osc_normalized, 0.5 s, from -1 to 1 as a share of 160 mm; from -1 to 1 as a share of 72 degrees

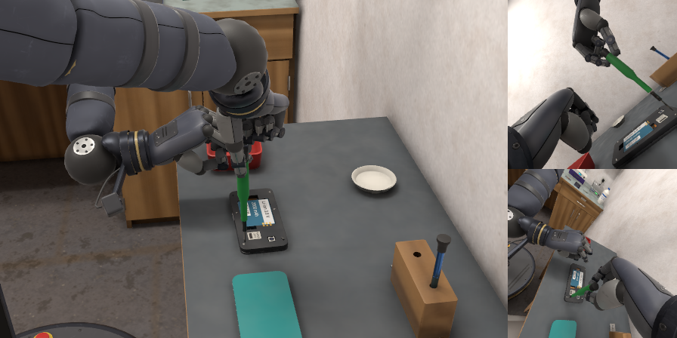R 444 -167 1029, 2 2 -100, 11 99 2, 1, tips 15 37 124, 15 61 125, 7 45 63, -10 43 56, -22 42 51. L 435 -49 961, 83 26 -49, -51 2 -86, 0, tips 21 -44 81, 17 -48 124, 6 -44 74, -10 -40 66, -23 -38 60. Base. Camera 509 -868 1489, -6 83 -56, 100 7 -1

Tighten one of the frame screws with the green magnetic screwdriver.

[0.013, 0.009, -0.002, 0.001, 0.001, 0.752, 1.00, 0.000, 0.000, 0.000, 0.000, 0.000, 0.000, 0.000, 0.000, 0.000, 0.000, 0.000, 0.000, 0.000, 0.000, 0.000, 0.000, 0.000, 0.000, 0.000, 0.000, 0.000, 1.00, 0.000, 0.000, 0.000, 0.000, 0.000, 0.000, 0.000, 0.000, 0.000, 0.000, 0.000, 0.000, 0.000, 0.000, 0.000, 0.000, 0.000, 0.000]
